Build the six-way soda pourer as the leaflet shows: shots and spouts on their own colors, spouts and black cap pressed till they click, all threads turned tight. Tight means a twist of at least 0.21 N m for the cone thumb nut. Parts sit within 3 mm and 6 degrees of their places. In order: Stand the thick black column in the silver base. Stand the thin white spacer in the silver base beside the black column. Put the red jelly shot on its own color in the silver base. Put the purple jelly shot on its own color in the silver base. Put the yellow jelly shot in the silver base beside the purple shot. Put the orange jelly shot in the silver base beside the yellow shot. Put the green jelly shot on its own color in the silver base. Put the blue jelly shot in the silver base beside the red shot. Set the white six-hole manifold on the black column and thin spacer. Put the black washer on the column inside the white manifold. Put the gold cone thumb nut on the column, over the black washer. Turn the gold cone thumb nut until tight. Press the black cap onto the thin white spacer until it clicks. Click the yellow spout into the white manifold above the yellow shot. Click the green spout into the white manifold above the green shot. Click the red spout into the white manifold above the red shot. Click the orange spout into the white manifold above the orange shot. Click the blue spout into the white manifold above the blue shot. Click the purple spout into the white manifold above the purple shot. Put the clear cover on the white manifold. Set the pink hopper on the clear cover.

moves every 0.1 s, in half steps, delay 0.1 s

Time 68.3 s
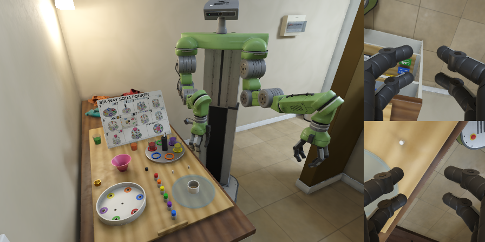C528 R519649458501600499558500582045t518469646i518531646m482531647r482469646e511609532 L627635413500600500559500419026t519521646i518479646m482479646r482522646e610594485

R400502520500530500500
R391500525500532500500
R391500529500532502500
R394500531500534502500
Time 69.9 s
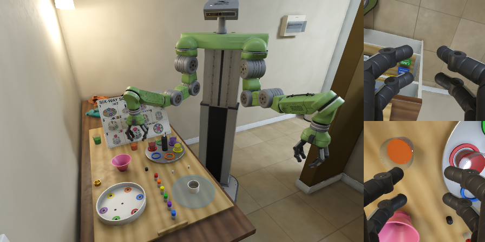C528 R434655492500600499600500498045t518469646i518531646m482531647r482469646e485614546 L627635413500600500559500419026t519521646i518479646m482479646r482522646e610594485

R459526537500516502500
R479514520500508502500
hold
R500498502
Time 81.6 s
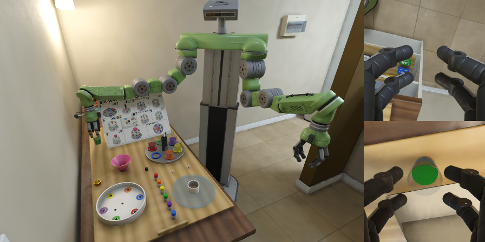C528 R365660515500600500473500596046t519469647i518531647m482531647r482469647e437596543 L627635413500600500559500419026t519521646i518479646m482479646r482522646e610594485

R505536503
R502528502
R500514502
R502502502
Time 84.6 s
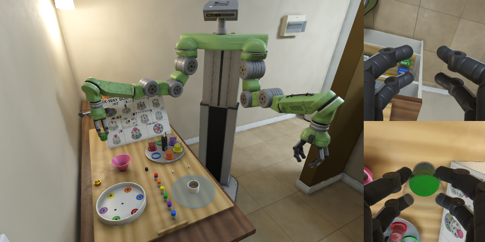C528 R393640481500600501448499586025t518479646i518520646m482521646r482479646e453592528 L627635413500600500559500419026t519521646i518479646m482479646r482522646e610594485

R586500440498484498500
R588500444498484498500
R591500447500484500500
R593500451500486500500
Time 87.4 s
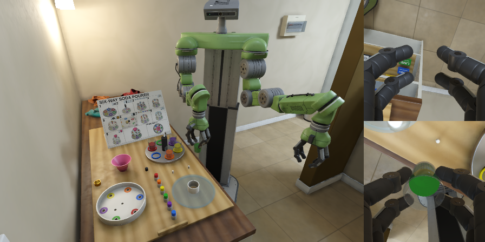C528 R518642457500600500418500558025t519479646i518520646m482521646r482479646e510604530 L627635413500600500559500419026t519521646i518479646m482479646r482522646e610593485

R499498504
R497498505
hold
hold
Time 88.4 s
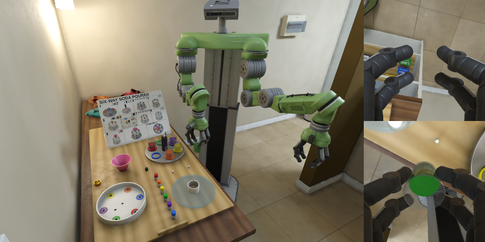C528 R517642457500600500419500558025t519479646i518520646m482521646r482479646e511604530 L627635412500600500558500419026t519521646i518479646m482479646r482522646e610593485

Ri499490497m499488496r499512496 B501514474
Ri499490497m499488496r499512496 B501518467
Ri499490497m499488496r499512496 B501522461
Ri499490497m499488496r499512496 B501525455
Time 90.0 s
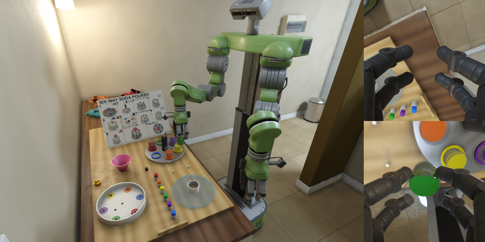C528 R496642475500600500474500596025t519479646i518520646m482521646r482479646e536604536 L552635371500600500494500400026t519521646i518479646m482479646r482522646e585593438

Ri499490497m499488496r499512496 B503546415
Ri499490497m499488496r499512496 B503546416
Ri499490497m499488496r499512496 B503546417
Ri499490497m499488496r499512496 B504545418
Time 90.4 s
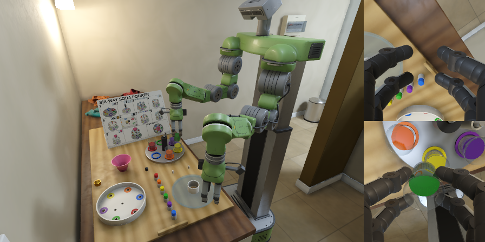C528 R491642485500600500499500600025t519479646i518520646m482521646r482479646e546604534 L519635370500600500469500405026t519521646i518479646m482479646r482522646e568593426

Ri499490497m499488496r499512496 B504543421
Ri499490497m499488496r499512496 B503542423
Ri499490497m499488496r499512496 B502540426
Ri499491497m499488496r499512496 B502538430
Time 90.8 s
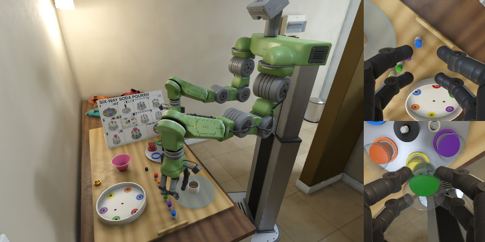C528 R489642495500600500523500597025t519479646i518520646m482521646r482479646e554604529 L489635376500600500447500415026t519521646i518479646m482479646r482522646e550593420

Ri499491497m499488496r499512496 B502536434
Ri499490497m499488496r499512496 B502534439
Ri499490497m499488496r499512496 B502531444
Ri499490497m499488496r499512496 B502528449
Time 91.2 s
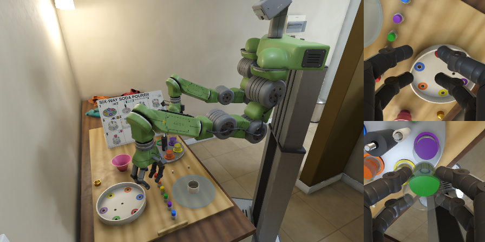C528 R490642504500600500542500591025t519479646i518520646m482521646r482479646e560604524 L466635388500600500431500428026t519521646i518479646m482479646r482522646e534593418

Ri499491497m499488496r499512496 B501524455
Ri499491497m499488496r499512496 B501521460
Ri499491497m499488496r499512496 B500518467
Ri499490497m499488496r499512496 B500515473
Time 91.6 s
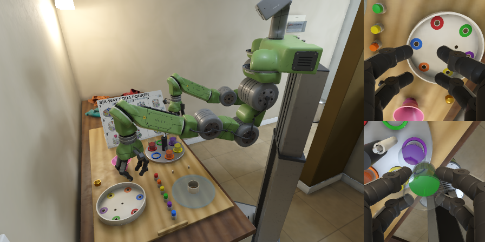C528 R491642509500600500555500584025t519479646i518520646m482521646r482479646e564604520 L451635398500600500421500438026t519521646i518479646m482479646r482522646e523593418

Ri499490497m499488496r499512496 B500511480
Ri499491497m499488496r499512496 B500507487
Ri499491497m499488496r499512496 B500504493
Ri499491497m499488496r499512496
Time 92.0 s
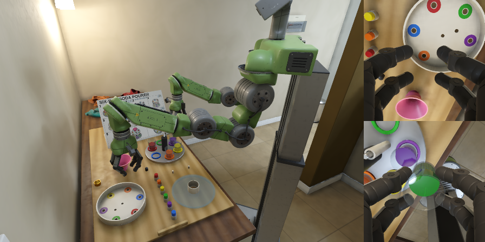C528 R492642512500600500560500580025t519479646i518520646m482521646r482479646e565604518 L444635403500600500417500444026t519521646i518479646m482479646r482522646e517593419

Ri499491497m499488496r499512496
Ri499491497m499488496r499512496
Ri499491497m499488496r499512496
Ri499491497m499488496r499512496
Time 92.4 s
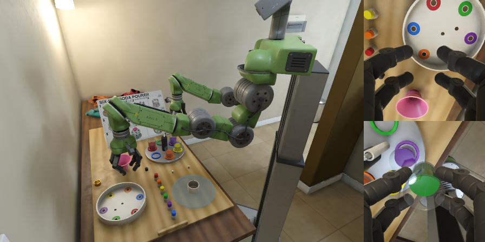C528 R492642512500600500560500580025t519479646i518520646m482521646r482479646e565604518 L444635404500600500417500444026t519521646i518479646m482479646r482522646e517593419

Ri499491497m499488496r499512496
Ri499491497m499488496r499512496
Ri499491497m499488496r499512496
Ri499491497m499488496r499512496
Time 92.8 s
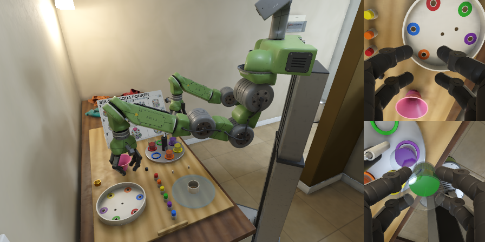C528 R492642512500600500560500580025t519479646i518520646m482521646r482479646e565604518 L444635404500600500417500444026t519521646i518479646m482479646r482522646e517593419

Ri499491497m499488496r499512496
R490490500i499491497m499488496r499512496
R467476495i499491497m499488496r499512496
R444462493i499491497m499488496r499512496
R426454491i499491497m499488496r499512496e428446493 Le498502500
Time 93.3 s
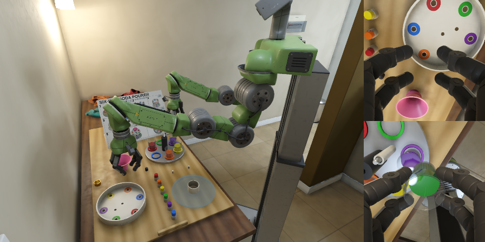C528 R487639512501600500560500580025t519479646i518520646m482521646r482479646e561602517 L445635404500600500417500444026t519521646i518479646m482479646r482522646e517593419

R423464490i499491497m499488496r499512496
R432486491i499491497m499488496r499512496
R448524494i499491497m499488496r499512496
R465558497i499491497m499488496r499512496
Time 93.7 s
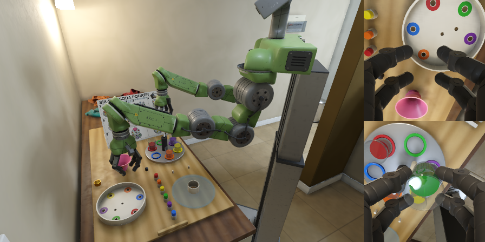C528 R471634509501600500560499580025t519479646i518520646m482521646r482479646e546592516 L444635404500600500417500444026t519521646i518479646m482479646r482522646e517594419

R480582499i499491497m499488496r499512496
R488592500i499491497m499488496r499512496
R494584499i499491497m499488496r499512496
R498566500i499491497m499488496r499512496
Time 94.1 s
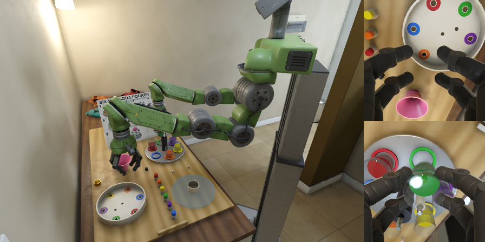C528 R466652509501600500560499580025t519479646i518520646m482521646r482479646e541601515 L444635404500600500417500444026t519521646i518479646m482479646r482522646e517594419

R500540500i499491497m499488496r499512496
R502516502i499491497m499488496r499512496
Ri499491497m499488496r499512496
Ri499491497m499488496r499512496
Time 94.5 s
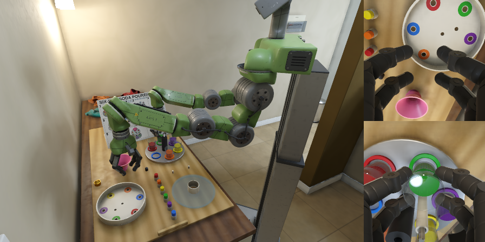C528 R465659509500600500560500580025t519479646i518520646m482521646r482479646e542607515 L444635404500600500417500444026t519521646i518479646m482479646r482522646e517594419

Ri499491497m499488496r499512496
Ri499491497m499488496r499512496
R502500500i499491497m499488496r499512496
R502508502i499491497m499488496r499512496
R504516501i499491497m499488496r499512496
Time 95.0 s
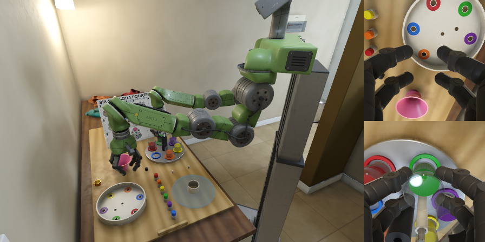C528 R465660509500600500560500580025t519479646i518520646m482521646r482479646e542607515 L444635404500600500417500444026t519521646i518479646m482479646r482522646e517594419

R504518501i499491497m499488496r499512496
R504514501i499491497m499488496r499512496
Ri499491497m499488496r499512496
R504502501i499491497m499488496r499512496
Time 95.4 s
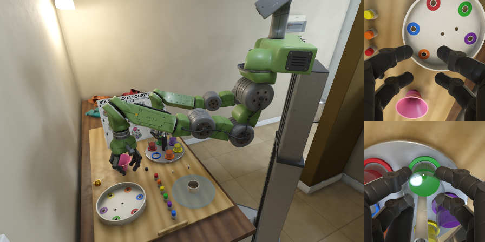C528 R465663509500600500560500580025t519479646i518520646m482521646r482479646e542609515 L444635404500600500417500444026t519521646i518479646m482479646r482522646e517594419

Ri499491497m499488496r499512496
Ri499491497m499488496r499512496
Rt500505498i499493498m499492497r499508497
Rt500502500i500498500m500497500r500502500
Rt500499500i500501500m500501500r500499500
Rt500499500i500501500m500501500r500499500
Rt500498500i500502500m500502500r500498500
Rt500498500i500502500m500502500r500498500
Rt500495500i500506500m500505500r500495500
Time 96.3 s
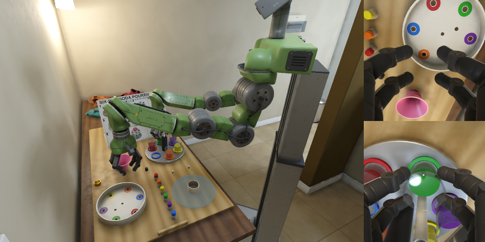C528 R465664509500600500560500580030t519477646i518523646m482524646r482476646e542609515 L444635404500600500417500444026t519521646i518479646m482479646r482522646e517594419

Rt500495500
hold
hold
R502492502m500501500
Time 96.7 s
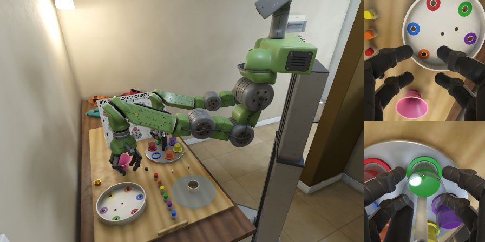C528 R465664509500600500560500580040t519471646i518528646m482528646r482472646e542609515 L444635404500600500417500444026t519521646i518479646m482479646r482522646e517594419

R502466502
R502436500500496502500
R501412496500488500500
R498398490500476500500t499498500i500503500m500502500r500497500
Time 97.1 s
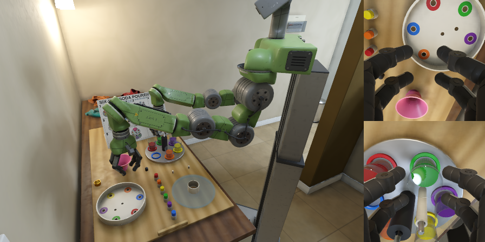C528 R465654509500600500558500581041t519471646i518528646m482529646r482472646e542606515 L444635404500600500417500444026t519521646i518479646m482479646r482522646e517594419

R493390483500458500500
R493390479500444500500
R492392477500438500500
R492392475500436500500
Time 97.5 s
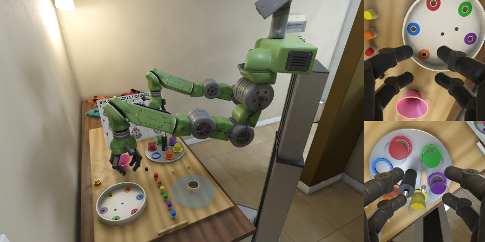C528 R463631504499600500528500596045t518470646i518531646m482530646r482469646e539590513 L444635404500600500417500444026t519521646i518479646m482479646r482522646e517594419

R492394475500438500500e469426485
R492400477500442500500
R493418481500452500500e478438487
R498440488500466500500
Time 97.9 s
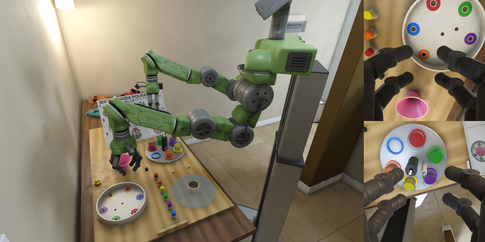C528 R461609499500600500484500599045t518469646i518531646m482531646r482469646e535572510 L444635404500600500417500444026t519521646i518479646m482479646r482522646e517594419

R501470496500482500500
hold
hold
hold
hold
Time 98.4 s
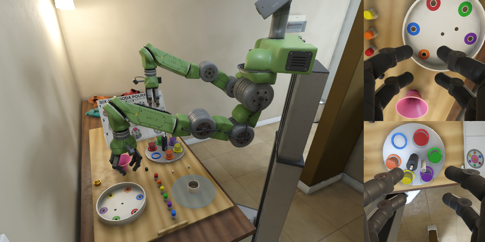C528 R460604498500600500472500596045t518469646i518531646m482531646r482469646e533565509 L444635404500600500417500444026t519521646i518479646m482479646r482522646e517594419

hold
R505500503
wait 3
B502498500
B507493500
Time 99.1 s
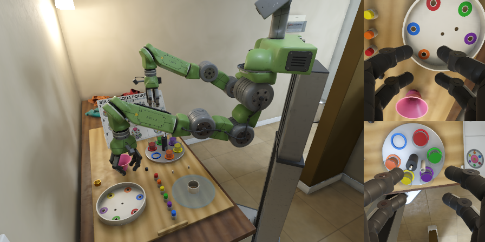C528 R460604498500600500473500596045t518469646i518531646m482531646r482469646e533565509 L444635404500600500417500444026t519521646i518479646m482479646r482522646e517594419

B514485500
B521478500
B528471500
B534465499
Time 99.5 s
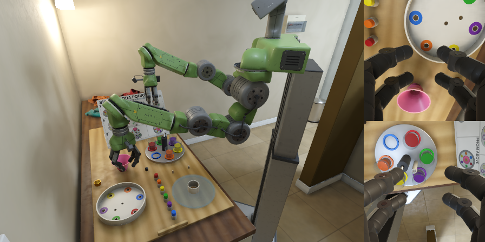C528 R456604509500600500473500596045t518469646i518531646m482531646r482469646e528565521 L440635415500600500417500444026t519521646i518479646m482479646r482522646e513593431

B539460499
B542457500
B545454500
B546453500
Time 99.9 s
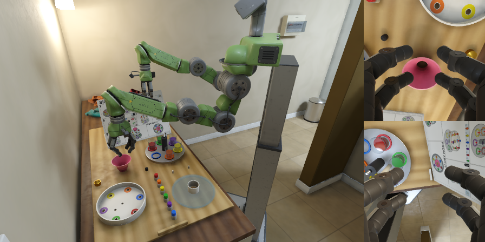C528 R446604534500600500473500596045t518469646i518531646m482531646r482469646e519565545 L430635440500600500417500444026t519521646i518479646m482479646r482522646e503594455

R506498499 B547451500
B547452500
B546453499
B543456499
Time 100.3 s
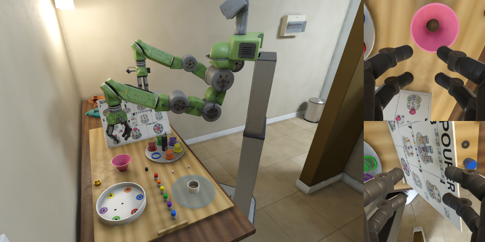C528 R436604558500600500473500596045t518469646i518531646m482531646r482469646e511565566 L421635464500600500417500444026t519521646i518479646m482479646r482522646e495594475

B539459500
B535464500
B530470500
B523477500
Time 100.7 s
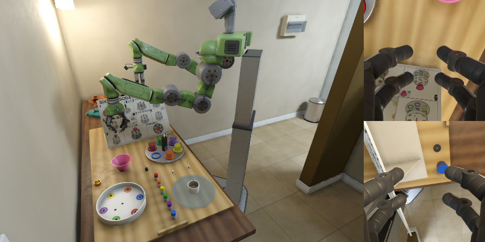C528 R427604580500600500473500596045t518469646i518531646m482531646r482469646e502565589 L412635486500600500417500444026t519521646i518479646m482479646r482522646e486594499

B516483500
B509490500
hold
hold
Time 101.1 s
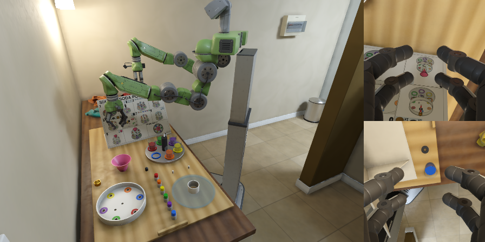C528 R424604589500600500473500596045t518469646i518531646m482531646r482469646e498565599 L408635495500600500417500444026t519521646i518479646m482479646r482522646e482594509

hold
hold
hold
hold
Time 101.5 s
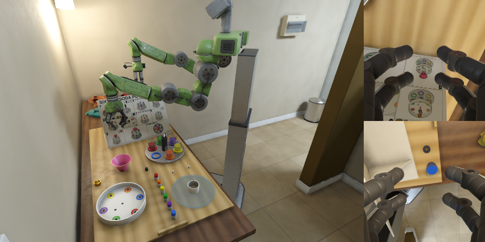C528 R425604587500600500473500596045t518469646i518531646m482531646r482469646e498565599 L409635493500600500417500444026t519521646i518479646m482479646r482522646e482594509

hold
hold
hold
hold
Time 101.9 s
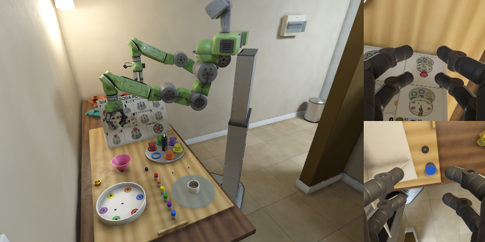C528 R424604588500600500473500596045t518469646i518531646m482531646r482469646e498565599 L409635494500600500417500444026t519521646i518479646m482479646r482522646e482594509

R502524500
R496552503
R492576501
R492588499
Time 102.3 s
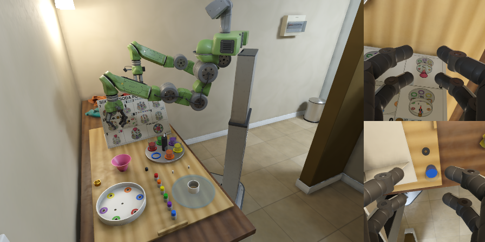C528 R424612588500600500473500596045t518469646i518531646m482531646r482469646e497570599 L409635494500600500417500444026t519521646i518479646m482479646r482522646e482594509

R493598497
R493596497e498558498
R493594497
R493588497
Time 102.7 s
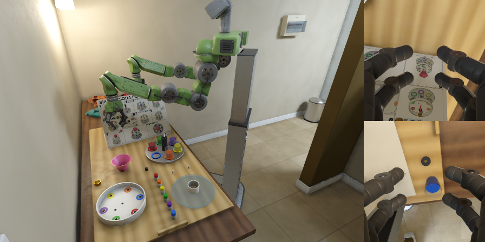C528 R421633587500600500473500596045t518469646i518531646m482531646r482469646e496584599 L409635494500600500417500444026t519521646i518479646m482479646r482522646e482594509

R494572499
R496550499
R500524500
hold
